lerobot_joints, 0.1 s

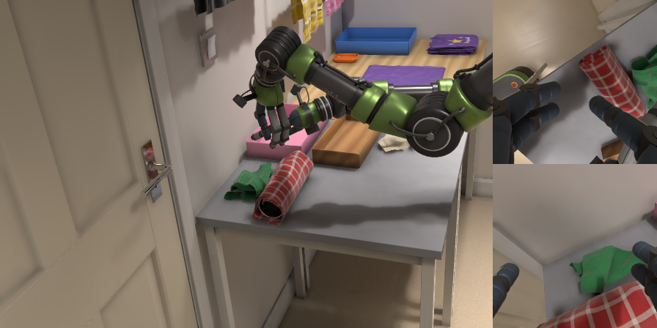R joints -19 25 67 61 -25 61, 792 36 192, 87 5 -48, -11 -95 -30, 110, tips 0 -64 145, 12 63 147, -12 63 147. L joints 0 36 82 21 -85 150, 713 179 257, -1 0 -100, 82 -57 0, 27, tips 0 23 145, 12 -22 147, -12 -22 147. Torso joints 689. Base. Camera 129 1275 849, 46 -76 -47, -88 -46 -11
{"right_j1.pos": -19.3, "right_j2.pos": 24.9, "right_j3.pos": 67.1, "right_j4.pos": 60.5, "right_j5.pos": -25.0, "right_j6.pos": 61.2, "right_grip.pos": 87, "right_thumb_x.pos": 0.0, "right_thumb_y.pos": -64.1, "right_thumb_z.pos": 145.3, "right_index_x.pos": 11.5, "right_index_y.pos": 62.7, "right_index_z.pos": 146.8, "right_middle_x.pos": -11.5, "right_middle_y.pos": 62.8, "right_middle_z.pos": 146.7, "left_j1.pos": -0.2, "left_j2.pos": 36.5, "left_j3.pos": 82.2, "left_j4.pos": 21.5, "left_j5.pos": -84.6, "left_j6.pos": 150.1, "left_grip.pos": 22, "left_thumb_x.pos": 0.0, "left_thumb_y.pos": 22.6, "left_thumb_z.pos": 145.2, "left_index_x.pos": 11.5, "left_index_y.pos": -21.6, "left_index_z.pos": 146.6, "left_middle_x.pos": -11.5, "left_middle_y.pos": -22.1, "left_middle_z.pos": 146.5, "t1.pos": 688.6, "forward.pos": 0.0, "left.pos": 0.0, "turn_left.pos": 0.0}

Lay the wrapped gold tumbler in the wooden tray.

{"right_j1.pos": -19.1, "right_j2.pos": 24.1, "right_j3.pos": 68.6, "right_j4.pos": 58.9, "right_j5.pos": -23.3, "right_j6.pos": 71.8, "right_grip.pos": 87, "right_thumb_x.pos": 0.0, "right_thumb_y.pos": -63.6, "right_thumb_z.pos": 145.2, "right_index_x.pos": 11.5, "right_index_y.pos": 63.1, "right_index_z.pos": 146.7, "right_middle_x.pos": -11.5, "right_middle_y.pos": 63.2, "right_middle_z.pos": 146.6, "left_j1.pos": -0.2, "left_j2.pos": 36.5, "left_j3.pos": 82.2, "left_j4.pos": 21.5, "left_j5.pos": -84.6, "left_j6.pos": 150.1, "left_grip.pos": 22, "left_thumb_x.pos": 0.0, "left_thumb_y.pos": 23.5, "left_thumb_z.pos": 145.4, "left_index_x.pos": 11.5, "left_index_y.pos": -22.3, "left_index_z.pos": 146.4, "left_middle_x.pos": -11.5, "left_middle_y.pos": -22.0, "left_middle_z.pos": 146.6, "t1.pos": 688.6, "forward.pos": -0.1, "left.pos": 0.1, "turn_left.pos": 0.0}
